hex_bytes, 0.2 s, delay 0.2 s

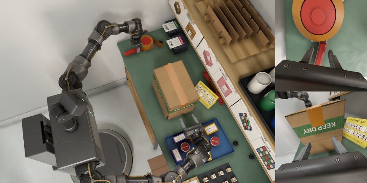R 270 1397 432, -31 24 92, 95 0 32, 70. L -45 1488 1016, 0 100 0, 40 0 -92, 48. Base. Camera 1535, -2 91 40, 100 3 0

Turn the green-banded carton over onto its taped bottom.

8008008008008008005D773A9606F36488895535D4800800800
